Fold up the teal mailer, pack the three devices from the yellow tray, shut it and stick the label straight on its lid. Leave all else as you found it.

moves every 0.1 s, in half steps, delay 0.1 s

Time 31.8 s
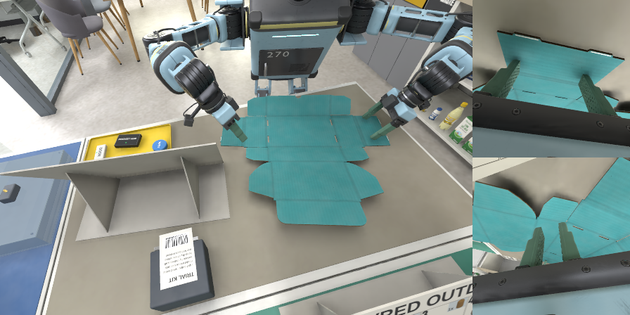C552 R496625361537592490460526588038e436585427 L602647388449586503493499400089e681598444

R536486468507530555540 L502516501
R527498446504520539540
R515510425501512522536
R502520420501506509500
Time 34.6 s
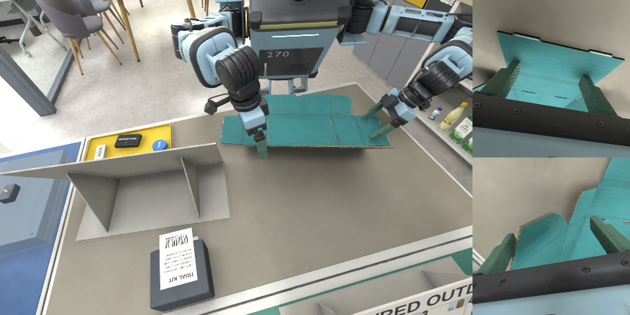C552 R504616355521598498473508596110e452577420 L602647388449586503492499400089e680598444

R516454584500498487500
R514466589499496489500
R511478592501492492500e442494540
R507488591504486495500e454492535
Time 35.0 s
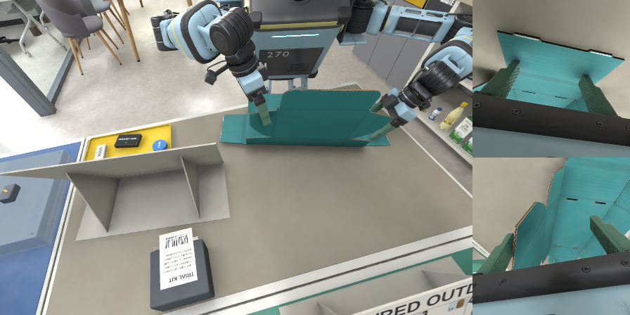C552 R507608371529596498472511595110e441576426 L602647388449586503492499400089e680598444

R502498587507480498500
R500508582509478499500
R501516578509476499500
R500524574508476501500
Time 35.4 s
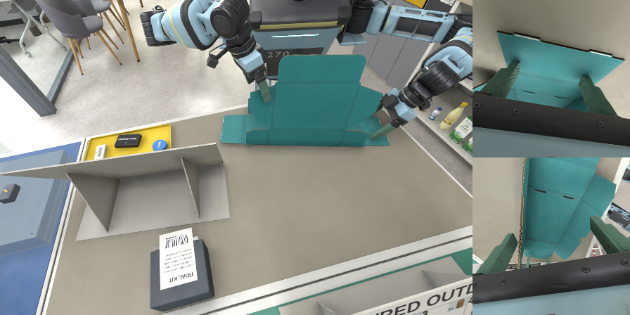C552 R507607394531595506459508591110e430577434 L602647388449586503492499400089e680598444

R499532571509478503500
R500542568509478503500e484514511
R499546561509478503500
R499542546505482504500
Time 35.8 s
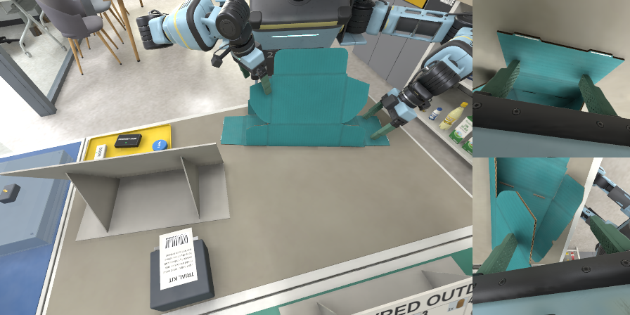C552 R507613408528595515446503584110e427579436 L602647388449586503492499400089e680598444

R500532525501488503500
R502502494500500500500
R503470465501512498500
R503454440499518497500
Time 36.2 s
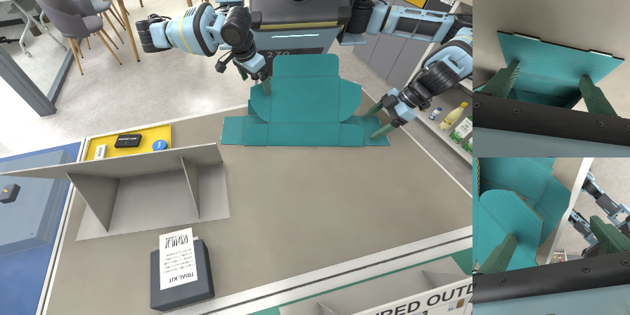C552 R507617413526595518440501580110e426581436 L602647388449586503492499400089e680598444

R500452424495520496500e518474491
R486460411496508499500
R472470402500492500500
R463484403492478485500
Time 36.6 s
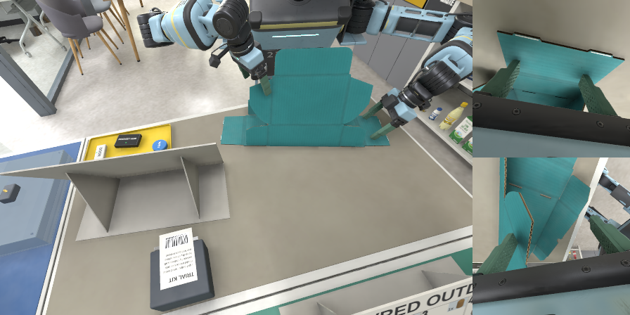C552 R505607396529595514447504585110e432577432 L602647388449586503492499400089e680598444

R459496410483472469460
R449508420482482466460
R447516425484496471460
R450526428485504476460e478530514
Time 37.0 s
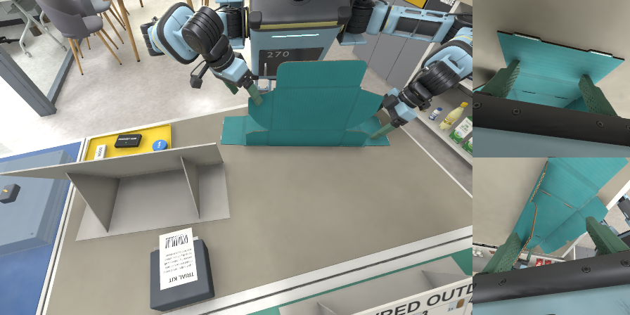C552 R497606380544589511438521575091e430583432 L602647388449586503492499400089e680598444

R455536432487508475460e480530510
R468554445494514473460
R482572460498516474460
R496584475499512483466
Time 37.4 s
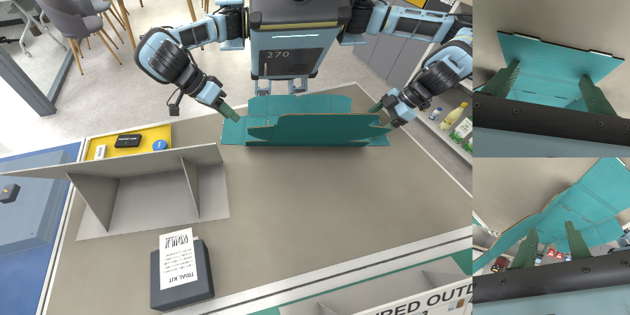C552 R487616366563578500451540577027e425594435 L602647388449586503492499400089e681598444

R506582487
R508552494
R503518497
hold
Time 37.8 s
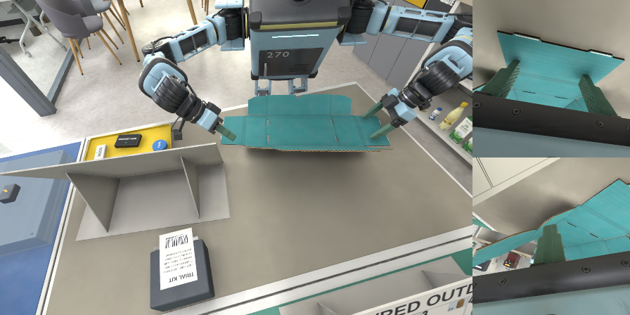C552 R487629364567574497455543579000e424600436 L602647388449586503492499400089e680598444

R501502496500500500500
R501508496
R505540491500502500500
R510572489
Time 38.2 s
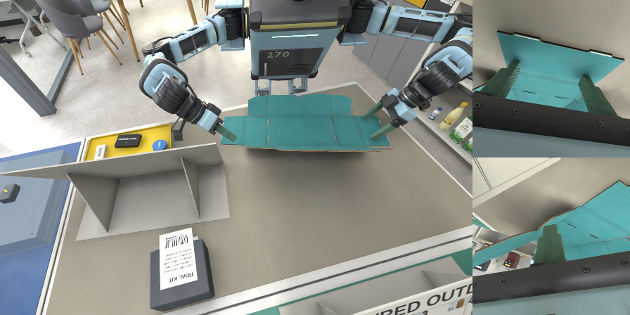C552 R487630364567574497455543579000e424600436 L602647388449586503492499400089e680598444

R527576488
R545556492498502499500
R549520510491500503500e497500503
R544486527478498508500
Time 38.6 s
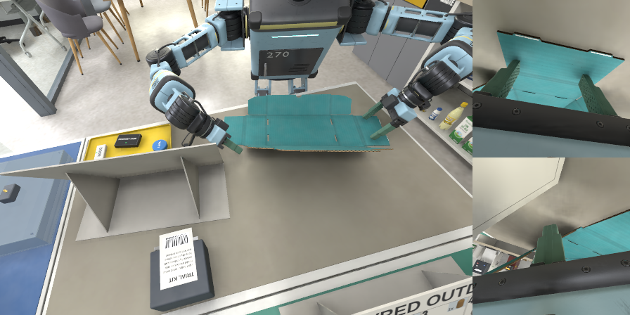C552 R493644362567574496456544579000e426607434 L602647388449586503492499400089e681598444

R531466538459494514500
R528466541446488522500
R535466539449482527500
R554472535458476532500
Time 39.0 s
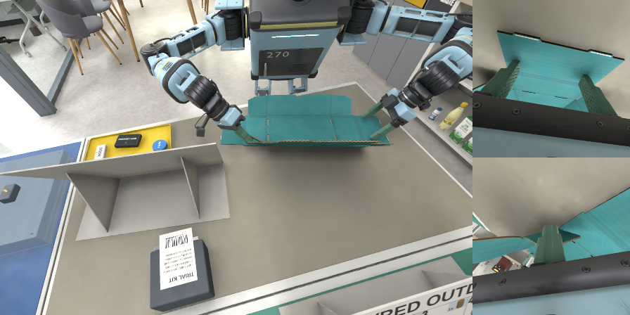C552 R501637371558578475445560558000e419601442 L602647388449586503492499400089e680598444

R572484524467470535500
R585500512475468536500e553470442
R585520493482472530500e566480436
R573532476484476522500e569494441
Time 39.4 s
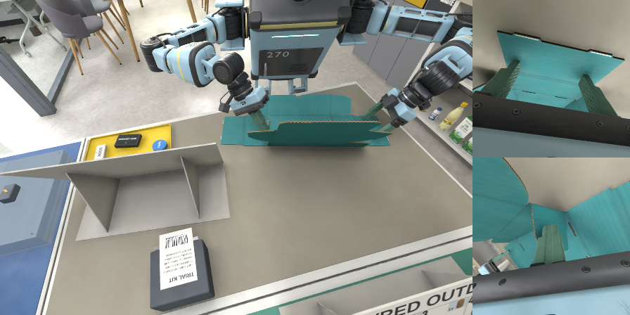C552 R515634376545583467423555532000e425596435 L602647388449586503492499400089e680598444

R548530470489482515500
R524520472492488510500
R510516476
R501510484500500500500
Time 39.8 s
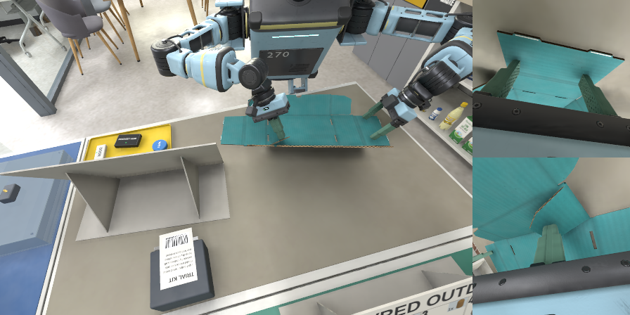C552 R526640371539585465413547515000e436595426 L602647388449586503492499400089e680599444

R480490502504508493500
R458472519511514487500
R440470522513516485500
R436476521517516487500 L498522499499500496460
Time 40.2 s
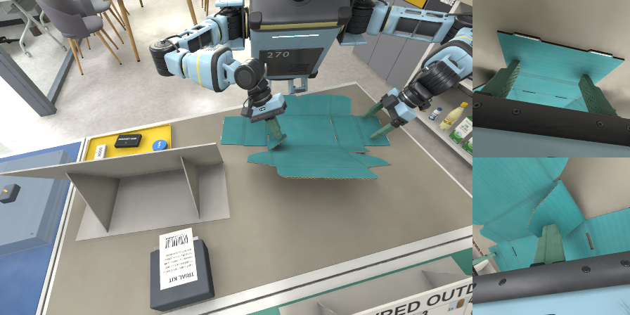C552 R520637373542584466417551523000e429596431 L602647388449586503492499400089e680599444

R456488549527516494500 L482492492487520494460
R482498585539514503500e483484518 L461460483472544489460
R495500604547512505500e492478510 L433450480461556489460
R497496609549510506500e493482508 L413464490461558489460
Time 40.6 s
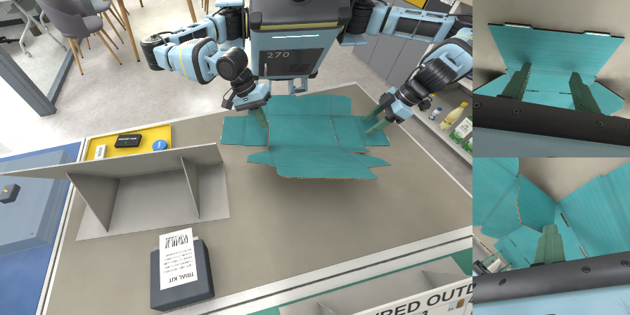C552 R512634383542588477422547541000e424594436 L598643386454589503475490404050e678597440

R506490608547510505500e499484502 L403482495464556488460
R517484605549512506500e506484494 L400492496466554489460
R526480604548512508500 L400496496465554490460
R533478602544510506500 L400498496465552490460e426486445
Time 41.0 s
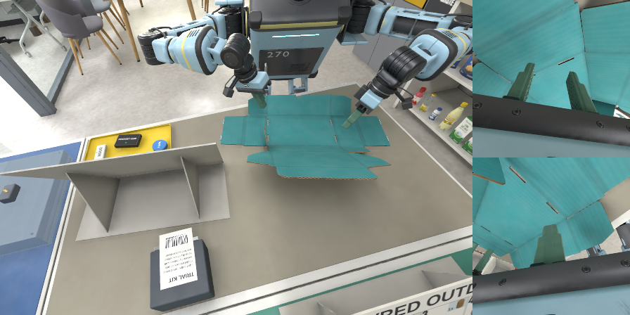C552 R513632406538592506425527561000e424590437 L578638384462592496437471429042e665592426

R536492601535508503500 L406520498475538494472e427494452
R536512592522504503500 L419540502487522496500
R536546563510502501500 L453540503494510498500
R532570530504500499500e519526481 L485532501
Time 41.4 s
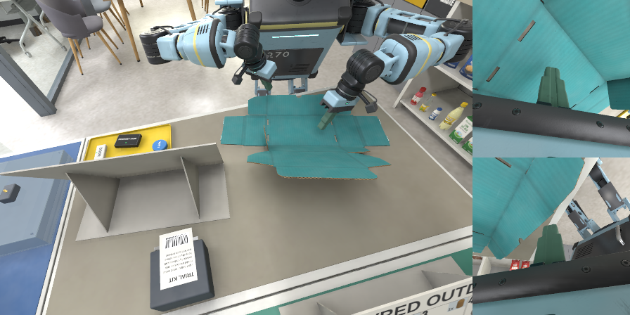C552 R521632429535590527429507570000e428591432 L556643384466593489417464458000e648592415

R521552511 L501524498
L502520501
L500512500
R498500499
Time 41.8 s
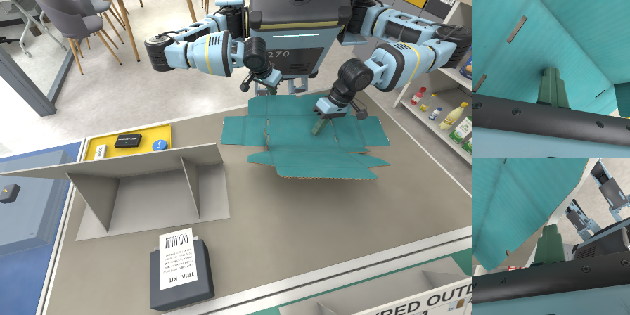C552 R525640432535589528429506570000e430593431 L555648384465593488417464458000e648594415

L499506502
hold
hold
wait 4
R499488472482504502500 L499512502
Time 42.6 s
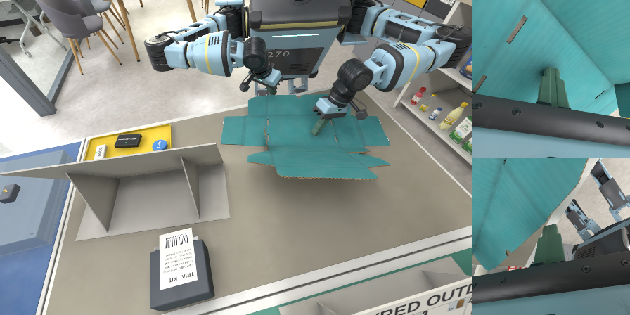C552 R525640432535589528429506570000e430593431 L555648384465593488417464458000e648594415

R498478442465508503500 L499516502
R496476429463506502500
R496484418468506502500
R495500414478506503500e506492496
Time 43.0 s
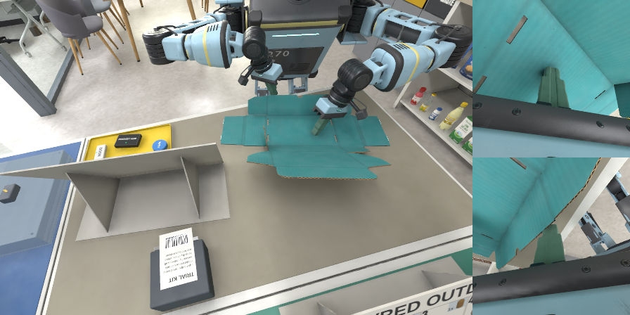C552 R524635419535594504431522569000e430588431 L555648384465593487417463458000e648594415

R495506422487504502500e509500492
R496506450e506504494
R499502485
R502500530504500499500
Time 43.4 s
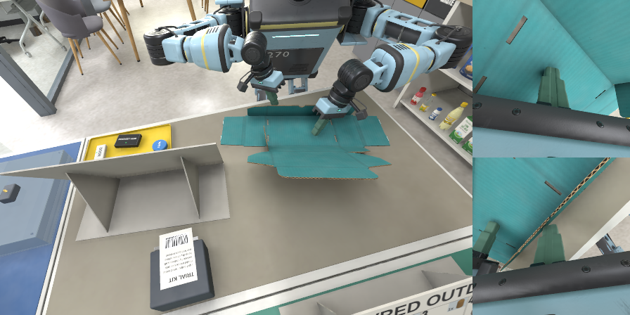C552 R524636408534594498432526569000e431588430 L555648384465593488417463458000e648595415

R502500568511498498500
R490510581514494496500e477504520
R471518573513490494500e463510536
R447522556504486493500
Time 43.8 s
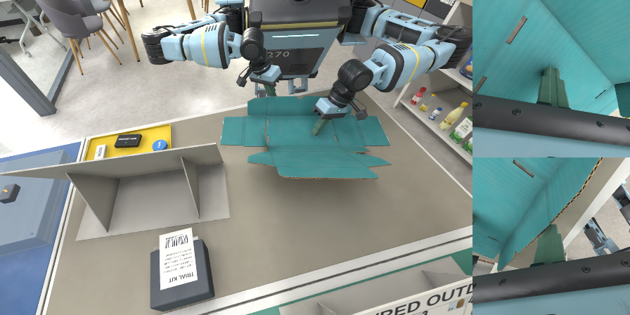C552 R521637424536593507430522568000e426589435 L555648384465593488417463458000e648595415

R428522539494484492500
R419522521489484490500
R421520509489486490500
R451512502493492496500
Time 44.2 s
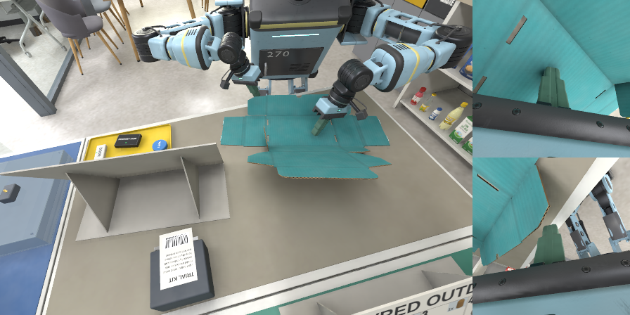C552 R507641429542591506425530559000e414594449 L555648384465593488417463458000e648594415

R483506501
R501502498
hold
hold
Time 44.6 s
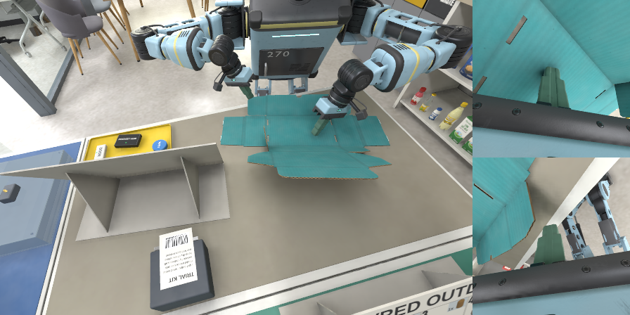C552 R503642429542590505424532557000e409596458 L555648384465593488417463458000e648594415

hold
R498494468500496500500 L499520502
R496486437496492499500 L499524502
R502476425488484498500e517490468
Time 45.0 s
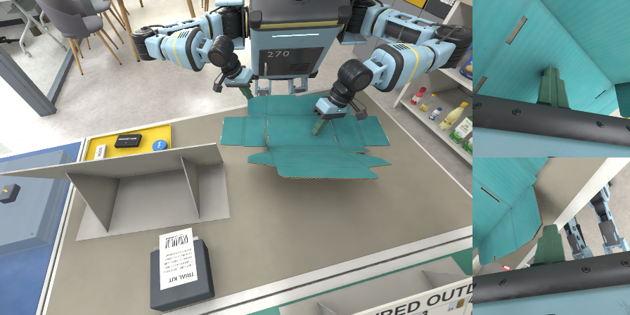C552 R502641423542590505423533554000e411596455 L555648384465593487417463458000e648595415

R512468426479478499500e524480462
R534470436477474501500
R554478446478474501500
R570492460481474500500
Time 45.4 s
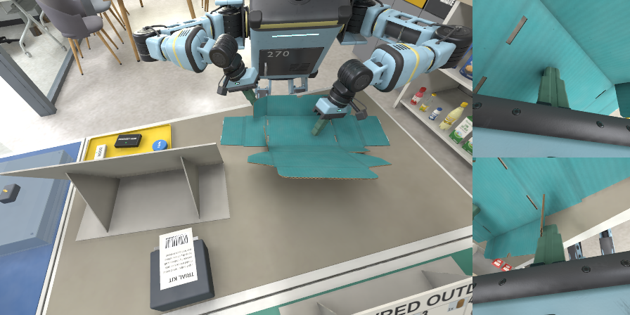C552 R509635409542591499414540533000e418593444 L555648384465593487417463458000e648595415

R578506476485474499500
R575520496487474500500
R570530513487476500500e542506457 L499524502
R548526520489482501500e528500474
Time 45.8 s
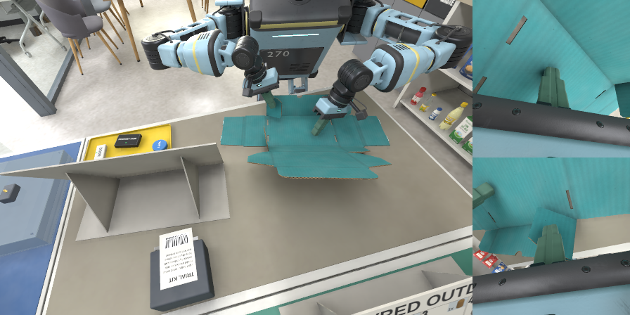C552 R525638408542591498410542512000e429594432 L555648384465593487417463458000e648595415

R525516521494488500500
R511512518
R504510514 L504518501504498501500
R494496494 L523490501512492508500
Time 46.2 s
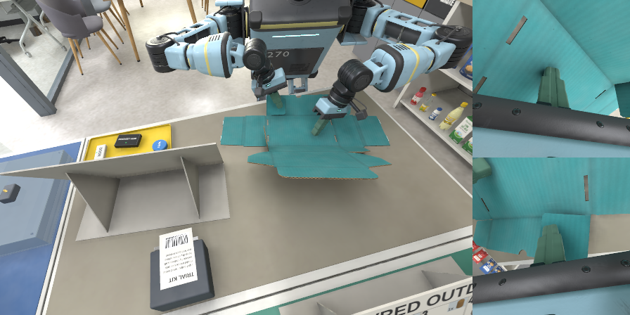C552 R529641412542591497409542505000e431594430 L555648384465593487417463458000e648595415

R486482474 L547460503520488517500
R488474466 L575452504520486522500
R498478463499500502500 L591460505518486521500e586504563
R516508440497500509500 L597472501519486519500e581504567
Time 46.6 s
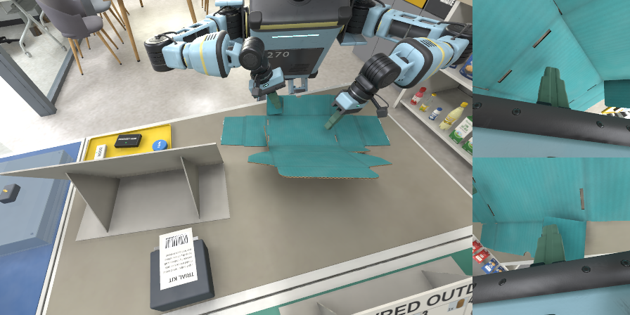C552 R526637407542591498410542506000e430593431 L567641385454589495426459447000e659596421

R534538419493500521500 L596474492520486522500
R542536432493502533500 L592480476520486522500
R545520460493504540500 L587482462519486519500
R546518475493502533500 L573490446517486518500
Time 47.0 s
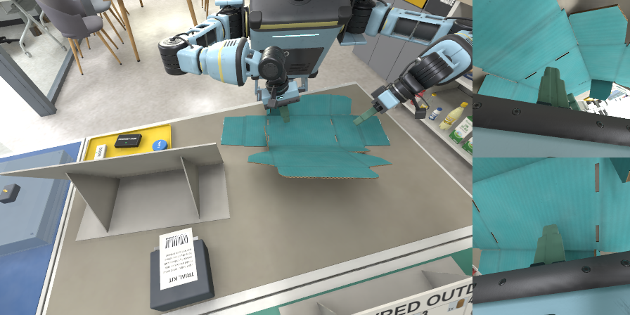C552 R534642393525597494403525505000e444591421 L588635381440580502440456433000e674598435

R545528479496502524500 L559502431514490515500
R528532486497502514500 L533518414508494507500
R508528494 L508534408
R498524499e498506499 L483552420e443514445
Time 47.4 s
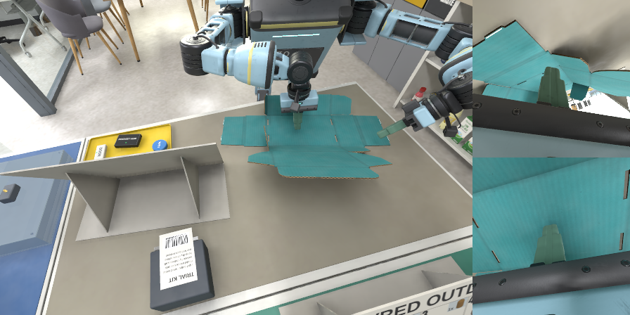C552 R541648389509599491401510506000e462589414 L599636365433574504448457426000e672602433

R499520502e496504501 L470562439
L477540467498500499500
L491516489
hold
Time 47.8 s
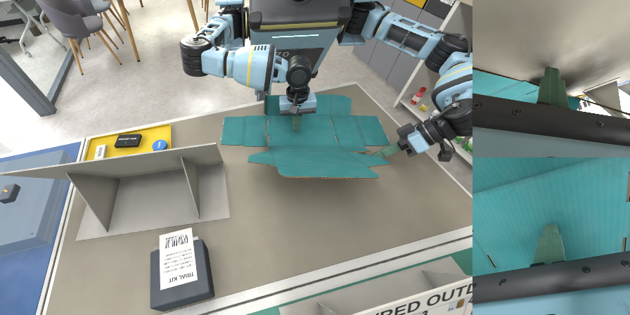C552 R541650389509599490401510506000e462589414 L594646354433574504448457426000e661605423

hold
R502510501
hold
R502512501 L484496505
R502518501 L453488514498500499500
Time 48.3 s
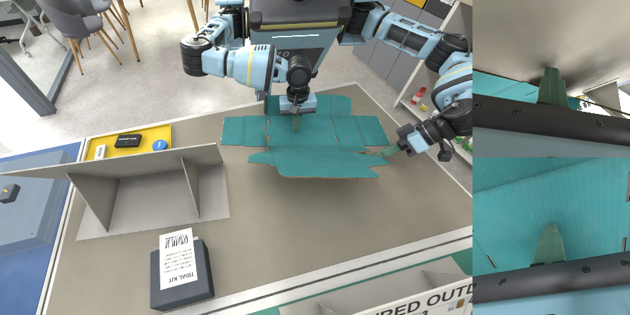C552 R541650389509599490401510506000e462589414 L594646354433574504448457426000e661605423

R502522501 L446476524480504496500
L468462533454510491500
R502522501 L473456542441516487500
L468456540441520480500
